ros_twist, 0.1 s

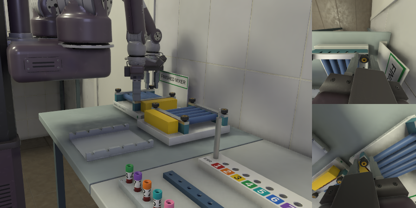R 336 78 85, 0 -1 -100, 42 91 -1, 33. L 500 245 83, 0 0 -100, 98 -17 0, 33. Base. Camera -159 -872 339, 51 82 -25, 86 -52 3

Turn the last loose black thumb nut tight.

right_twist: {linear: {x: 0.001, y: -0.001, z: 0.005}, angular: {x: -0.01, y: 0.01, z: 2.07}}
right_gripper: {position: 0.033}
left_twist: {linear: {x: -0.001, y: 0.000, z: 0.006}, angular: {x: -0.01, y: 0.05, z: 2.04}}
left_gripper: {position: 0.033}
cmd_vel: {linear: {x: 0.000, y: 0.000}, angular: {z: 0.00}}
